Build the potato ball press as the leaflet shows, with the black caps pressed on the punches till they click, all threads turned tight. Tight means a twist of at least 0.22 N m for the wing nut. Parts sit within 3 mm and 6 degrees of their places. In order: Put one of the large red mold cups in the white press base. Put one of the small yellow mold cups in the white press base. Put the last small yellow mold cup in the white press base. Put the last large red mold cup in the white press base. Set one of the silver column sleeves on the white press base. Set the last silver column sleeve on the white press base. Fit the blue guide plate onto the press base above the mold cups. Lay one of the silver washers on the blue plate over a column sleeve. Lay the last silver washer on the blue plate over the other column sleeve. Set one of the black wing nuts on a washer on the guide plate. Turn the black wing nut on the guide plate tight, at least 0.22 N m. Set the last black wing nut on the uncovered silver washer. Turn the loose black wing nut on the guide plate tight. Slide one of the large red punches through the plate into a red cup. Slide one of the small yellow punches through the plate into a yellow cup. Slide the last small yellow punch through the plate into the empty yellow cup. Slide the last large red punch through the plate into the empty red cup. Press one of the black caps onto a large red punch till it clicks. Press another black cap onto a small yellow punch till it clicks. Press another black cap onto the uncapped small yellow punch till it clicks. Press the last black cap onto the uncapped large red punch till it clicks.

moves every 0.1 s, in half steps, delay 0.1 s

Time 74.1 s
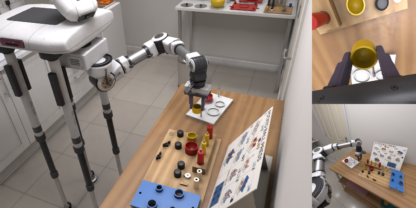C535 R538705539500600499405500532042e493657619

R581514602502454500500
R581520602500454500500
R579528602500456498500
R576538597500458498500
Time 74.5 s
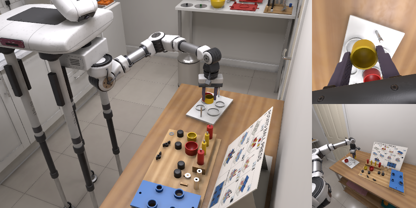C535 R556708561500600500400500498042e490659625

R570556588500462498500
R561572574500466500500
R538568544500478500500
R517552518500492498500
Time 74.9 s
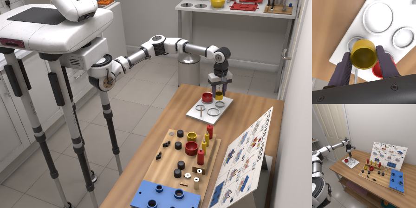C535 R569721579499600499404499471042e491666625

R504528503
hold
R500500498500500500500
R500500500
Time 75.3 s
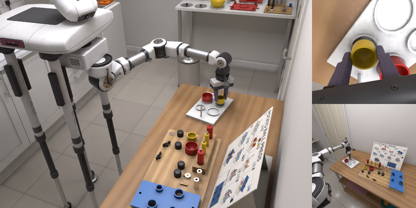C535 R571726580500600500405500470042e492668626

R500502500
R500508498
R501516496
R498520498
R498520500500500500512
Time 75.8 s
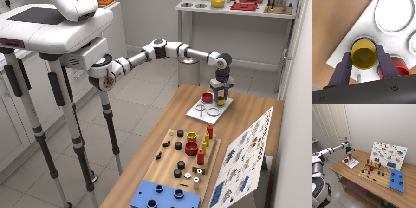C535 R571728580500600500405500470042e492669626

R500512500
hold
hold
R500500500
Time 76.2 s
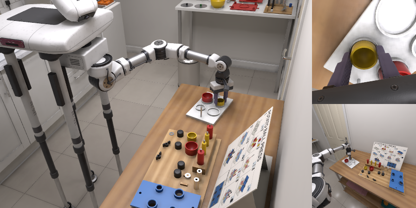C535 R571731580500600500405500470054e492670626

hold
R500496500
R500478500
R498456498
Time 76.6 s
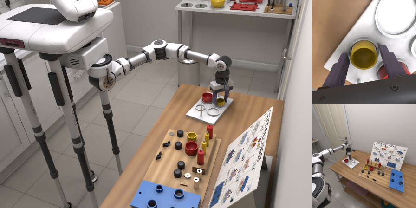C535 R571729580500600500405500470054e492669626

R489432483
R475418464500500502503
R459426443
R446450424500500500500
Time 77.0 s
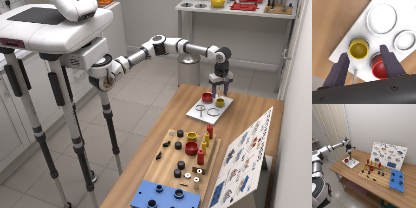C535 R565713573500600499405500470057e491661625

R440476414
R437494410
R437508410
R437514410
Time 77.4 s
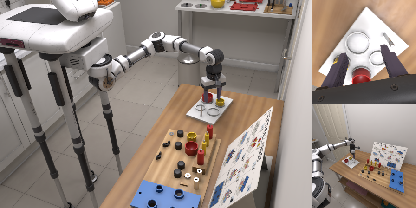C535 R552711553501600500405500470057e492658622

R436518412
R437520410
R439522410500500500500e526508460
R438522412
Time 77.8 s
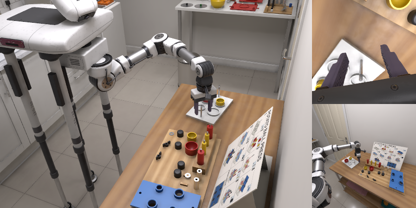C535 R538715534501600500405500470057e496658615

R438528414
R441532419
R457534440
R477534465
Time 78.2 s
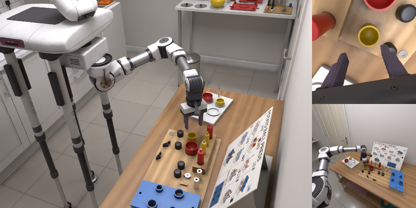C535 R526722517501600500405501470057e502659605

R491522486
R497508495500500500500
R500500500
hold
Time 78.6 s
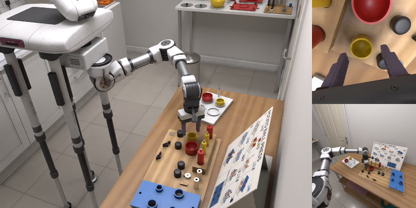C535 R525724515500600500405500470057e503661603

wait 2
R504516501
R508532500
R506540499
R502536498
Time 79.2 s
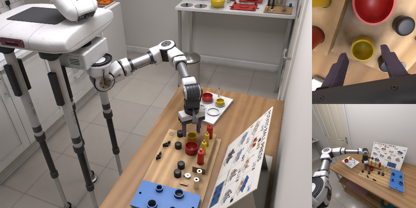C535 R526729515500600500405500470057e503663603

R500522500
hold
hold
R500500500500500500474
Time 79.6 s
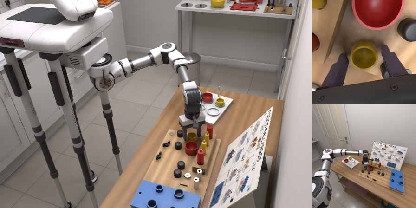C535 R526733515500600500405500470057e503665603

hold
hold
hold
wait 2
R500496500
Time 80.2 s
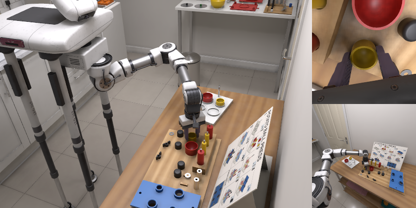C535 R526733515500600500405500470042e503665603

R500480502
R501462506
R506438522
R512422539
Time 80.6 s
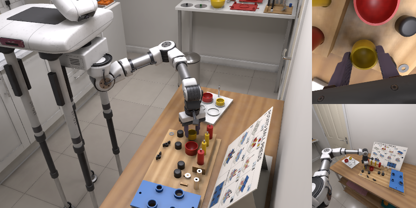C535 R527725517501600500405501470042e502661605

R518424561
R523438576
R525450587
R526460591
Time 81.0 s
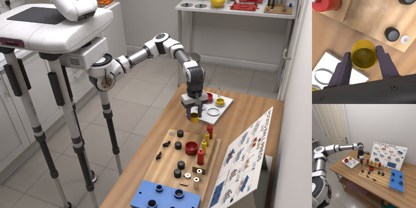C535 R531711533501600499405500470042e495655616

R528470595
R529478596
R529488598
R529498598
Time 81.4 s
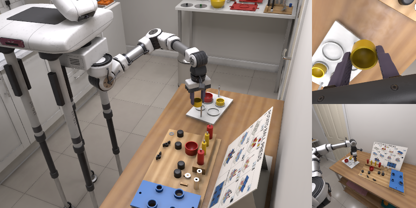C535 R537706554500600500405500470042e486654629

R528520593
R524542584
R517568565
R514582544
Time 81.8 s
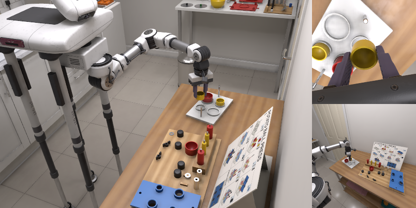C535 R543714572500600500405500470042e479660637

R506572522
R503550507
R500526500
hold
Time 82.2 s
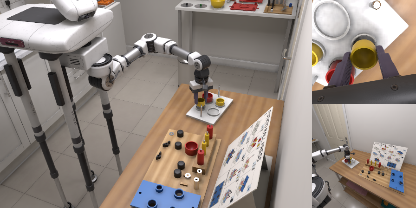C535 R544726575500600500405500470042e479666639

hold
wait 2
R500508500
R500518500e504518499
R500522498e502522502
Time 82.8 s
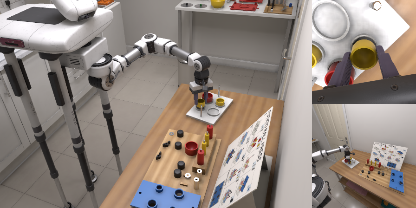C535 R544727575500600500405500470042e479667639

R500522498498500500512e502514500
hold
R500506500
hold
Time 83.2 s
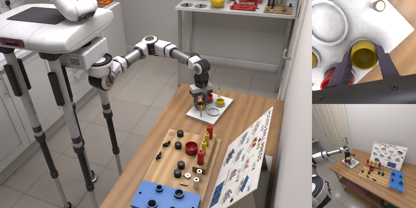C535 R544731574500600499405500469042e479669639

hold
hold
R500496500
R500478500
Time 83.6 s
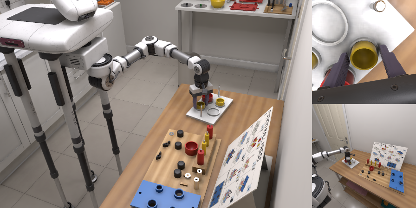C535 R544731574501600499405500470054e479669639

R499456496
R496430481502496500500
R490416459502492500517
R483426431500486500500
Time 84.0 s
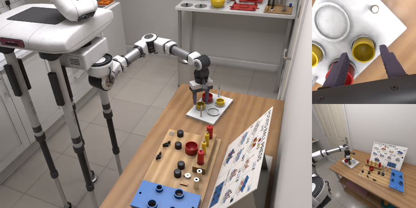C535 R543719571501600500405501468054e480662637

R478450408500482500500
R474474397500480502500
R473490392500480502500
R473504390500480500500
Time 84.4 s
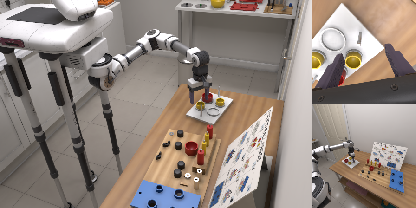C535 R538710551500600500411500455071e489656625

R473512390500478500500
R475518393500478500500
R475518393500480500500
R473518392500480500500
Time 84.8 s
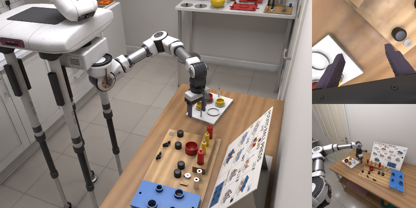C535 R532712528500600500419500442071e498654609

R473520392500478500500
R475526393498480500500
R478532400498482498500
R482536427500486498500
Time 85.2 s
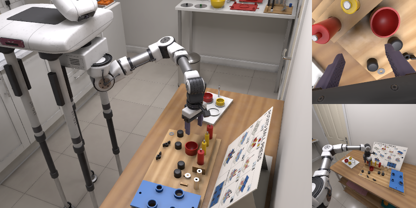C535 R526717504500600500429500430071e505655590

R488532457500492500500
R495520483
R499506496498498500500
hold
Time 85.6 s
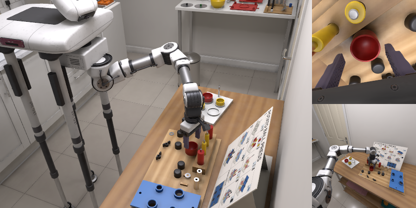C535 R524723496500600500433500426071e506657585

hold
R498518500
R496534497500500502500
R496542497
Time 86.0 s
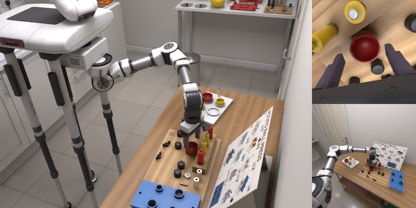C535 R524725496500600500433500426071e507659585

R500536500
R500522502
hold
hold
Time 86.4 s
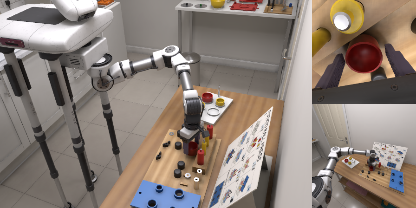C535 R524732496499600500433499426071e507661585

R500500500500500500474
hold
hold
hold
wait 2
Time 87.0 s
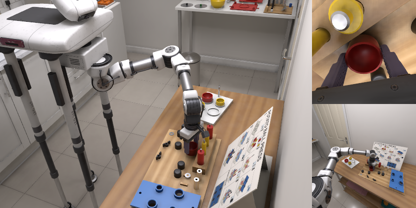C535 R524732496499600500433499426056e507661585

R502496500
R502480500
R502458502e497490504
R503428507e492474509
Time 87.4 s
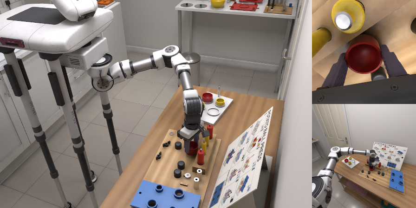C535 R524729496499600500433499426056e507660585

R507406514
R515400528
R522406543
R531420559
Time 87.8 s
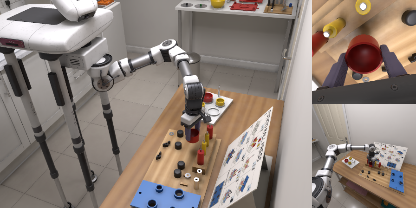C535 R526709501499600500433499426056e504651590

R538434573
R544454584
R547472589
R548488594
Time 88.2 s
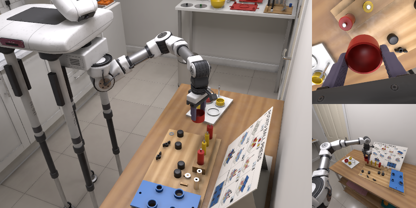C535 R535697517499600499433499426056e499647602

R548498594
R550508594
R548516594
R548526594
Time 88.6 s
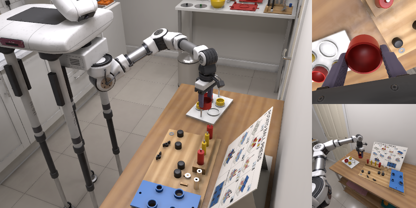C535 R545697537499600500433499426056e495650613

R547536589
R542552582
R538564573
R529580557
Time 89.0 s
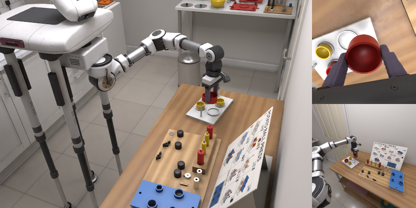C535 R555706556499600500433499426056e492656621

R520588541
R512574521
R505552507
R500526502
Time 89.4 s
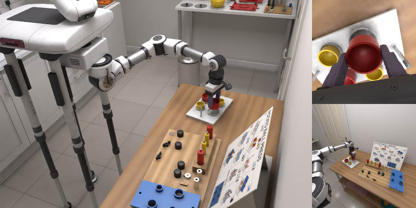C535 R559723564499600500433499426056e492664624

R500508500
hold
hold
R500508500
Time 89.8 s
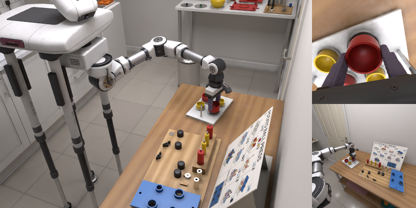C535 R559725564499600500433500426056e492665624

R500518500
R500524500
R500522500500500500513
R500512500
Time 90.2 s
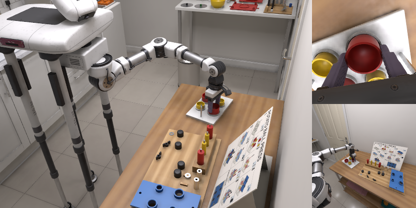C535 R559729564499600500433500426056e492667625

hold
hold
R500496500
R500480500
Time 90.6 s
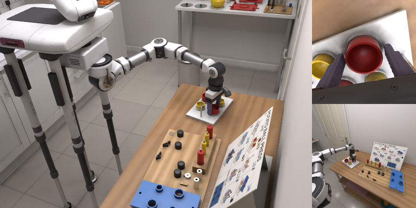C535 R559730564499600500433500426069e492667625

R499460496500502500500
R493434472
R483418445500504502464
R476422418500508500500
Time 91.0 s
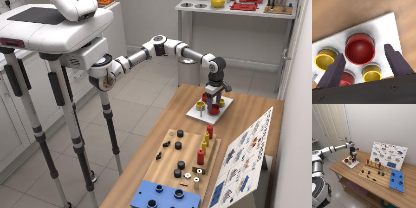C535 R557717558499600500432499427069e493660621

R470438398502510500500
R466456387502510500500
R467466383500510500500
R465472383498510500500
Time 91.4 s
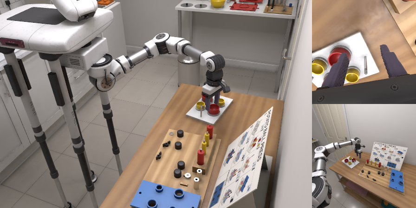C535 R550706534499600501426500432042e499654608

R465476381498510500500
R465480381500510500500
R466484379500510500500
R466488379500510500500
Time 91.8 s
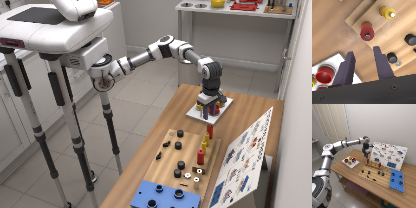C535 R543701508499600501421500438033e504651589

R464490378500510500500
R464492378498510500500
R464496378498510500500
R465504381500510500500
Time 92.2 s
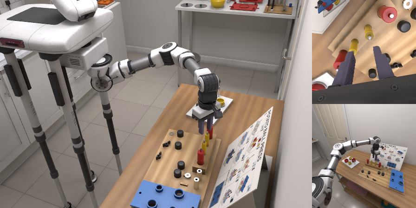C535 R535699482499600500417499444033e505651567

R465512381500510500500
R465522381498510500500
R466534385498510498500
R471556400498508498500
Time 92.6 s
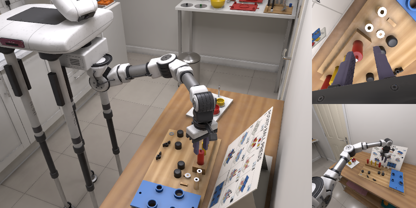C535 R527704456499600501413500450033e502655542

R477576422498506500500
R487570454498504500500
R496552481
R501526496
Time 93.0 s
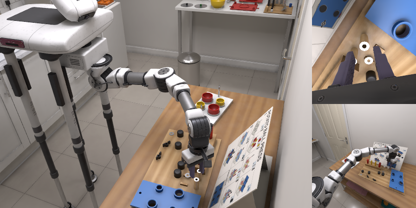C535 R524718445499600500412500453033e499663532

hold
R502500500500500500500
R500500500
R500504500
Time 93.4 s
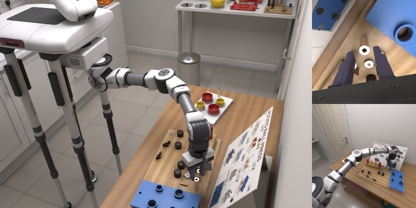C535 R524719445500600500412500453033e499663532

R500518502
R498534502502500498500
R498542502
R498538500500500500476
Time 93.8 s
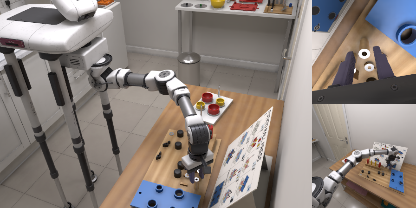C535 R523725445500600501412501453033e500666532

R500522500500500500500
R500508500
hold
hold
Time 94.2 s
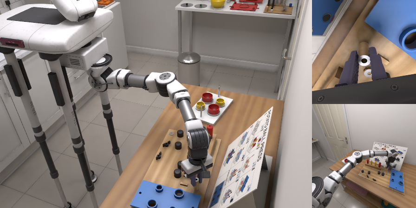C535 R523728445500600501412501453019e500667532

hold
R500496500
R500478500
R502452502
R504416509
R508390522500498500500
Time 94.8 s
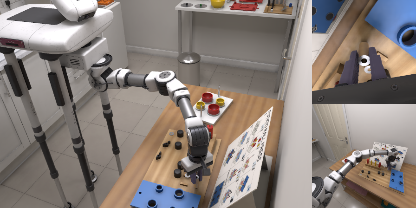C535 R524721445500600501412501453019e499662533

R514386550500494500500
R521400578500490500500
R531422600502486500500
R534442613502484500500
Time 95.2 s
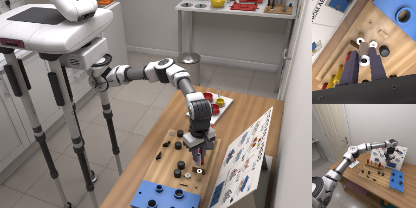C535 R527698458501600501414501449019e502651546

R536462622500484502500
R539476628500484502500
R539486628502484500500e505494613
R539492628502484500500
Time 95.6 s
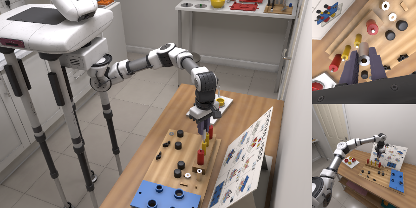C535 R535690485500600501421501439019e504646571

R539500628500482500500
R539504630500482500500
R539508628502484500500
R540510626502484500500
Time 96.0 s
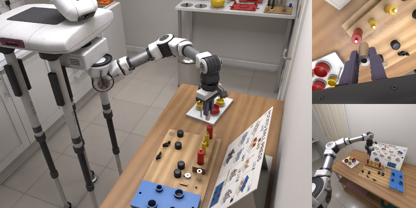C535 R544690513501600501430501429019e501647594

R539512628500484500500
R537514628500484500500
R537514628500482500500
R540514626500482500500
